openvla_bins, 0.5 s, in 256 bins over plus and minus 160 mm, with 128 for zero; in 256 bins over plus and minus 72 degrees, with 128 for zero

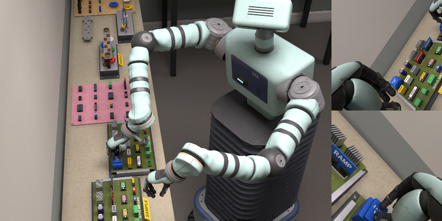R -178 169 1743, 0 75 67, -99 8 -9, 0, tips 13 30 103, 13 49 104, 5 37 63. L -24 244 1424, 0 74 67, 99 9 -10, 10, tips 13 -28 105, 18 -51 105, 4 -51 106. Base. Camera 2160, 0 -74 -67

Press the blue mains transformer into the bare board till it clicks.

128 131 131 128 128 128 0 129 138 125 130 119 125 128 128 125 128 128 128 128 128 128 32 128 128 128 128 128 128 128 128 128 128 128 128
